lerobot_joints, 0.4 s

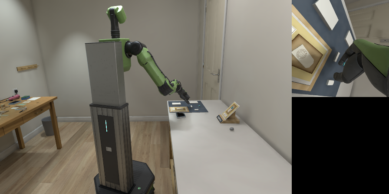R joints -11 38 102 -62 -5, 408 -468 58, -11 -65 -75, 98 8 -20, 14, tips 15 26 124, 15 66 125, 6 43 73, -10 40 65. Torso joints 787. Base. Camera -1149 -761 561, 88 40 -27, 40 -92 -4
{"j1.pos": -11.3, "j2.pos": 37.8, "j3.pos": 101.8, "j4.pos": -62.4, "j5.pos": -4.7, "grip.pos": 14, "thumb_x.pos": 15.3, "thumb_y.pos": 26.1, "thumb_z.pos": 124.2, "index_x.pos": 15.5, "index_y.pos": 66.5, "index_z.pos": 125.5, "middle_x.pos": 6.5, "middle_y.pos": 43.4, "middle_z.pos": 72.5, "ring_x.pos": -10.0, "ring_y.pos": 40.1, "ring_z.pos": 64.5, "t1.pos": 787.4, "forward.pos": 0.0, "left.pos": 0.0, "turn_left.pos": 0.0}

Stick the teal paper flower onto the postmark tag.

{"j1.pos": -0.8, "j2.pos": 38.4, "j3.pos": 83.3, "j4.pos": -47.7, "j5.pos": -7.9, "grip.pos": 16, "thumb_x.pos": 15.2, "thumb_y.pos": 25.1, "thumb_z.pos": 124.6, "index_x.pos": 15.1, "index_y.pos": 68.8, "index_z.pos": 125.6, "middle_x.pos": 6.4, "middle_y.pos": 43.2, "middle_z.pos": 74.5, "ring_x.pos": -10.0, "ring_y.pos": 39.8, "ring_z.pos": 66.3, "t1.pos": 787.5, "forward.pos": 0.0, "left.pos": 0.0, "turn_left.pos": 0.0}
